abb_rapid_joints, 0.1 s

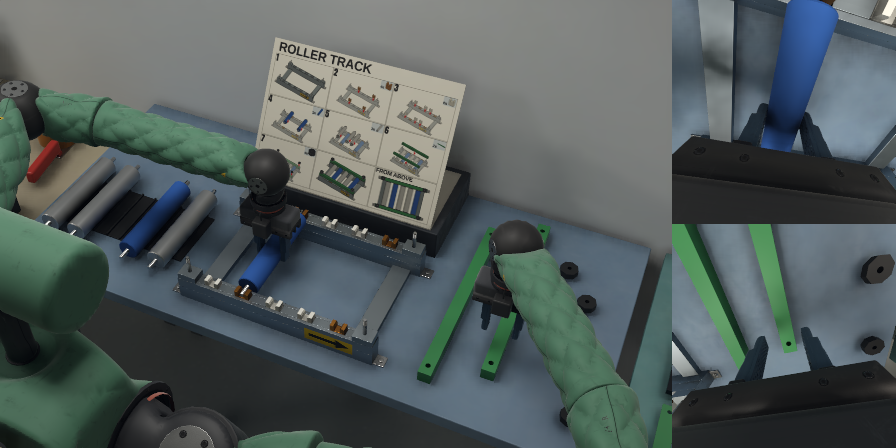R joints 113 78 -115 115 -87 86 -146, 645 -503 86, 0 0 -100, 3 -100 0, 46. L joints 94 29 -96 113 -89 84 -96, 661 -22 61, 0 0 -100, 1 -100 0, 43. Torso joints 592. Base. Camera -390 -682 1322, 65 32 -69, 43 -90 -1
T_ROB_R: MoveAbsJ [112.9,77.9,-114.7,115.3,-87.3,85.6,-145.5], vmax, fine, tool0;
T_ROB_R: g_MoveTo 46.0;
T_ROB_L: MoveAbsJ [93.9,28.9,-96.2,113.0,-89.2,84.4,-95.7], vmax, fine, tool0;
T_ROB_L: g_MoveTo 43.2;
Set_torso [592.1];
Set_base [0.0,0.0,0.0];

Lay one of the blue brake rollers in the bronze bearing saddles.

T_ROB_L: g_MoveTo 54.2;
